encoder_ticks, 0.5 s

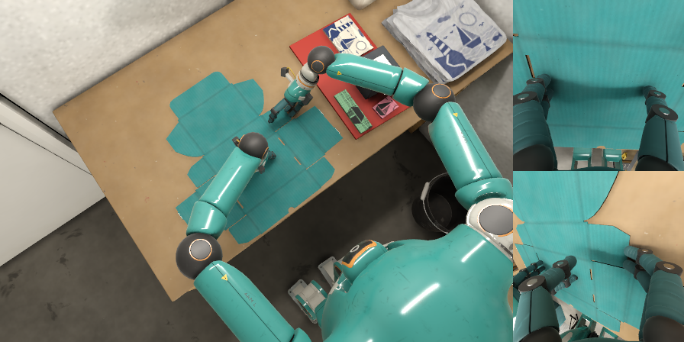R joints 80 47 -61 63 -76 70 -65, 606 -141 38, 1 49 -87, 0 -87 -49, 68, tips 0 -41 146, 12 44 147, -12 45 147. L joints 101 33 -91 78 -88 71 -23, 519 31 16, 0 0 -100, 1 -100 0, 126, tips 0 75 145, 12 -75 146, -12 -76 146. Torso joints 449. Base. Camera 289 199 1112, 20 -15 -97, -61 -79 0
2959,2587,1357,2762,1182,2842,1306,68,0,-41,146,12,44,147,-12,45,147,3194,2429,1014,2941,1049,2861,1784,126,0,75,145,12,-75,146,-12,-76,146,449,0,0,2048

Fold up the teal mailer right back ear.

2984,2594,1376,2782,1204,2859,1328,53,0,-41,146,12,36,146,-12,36,146,3186,2421,1007,2930,1044,2855,1780,119,0,75,145,12,-70,148,-12,-71,148,448,0,0,2048
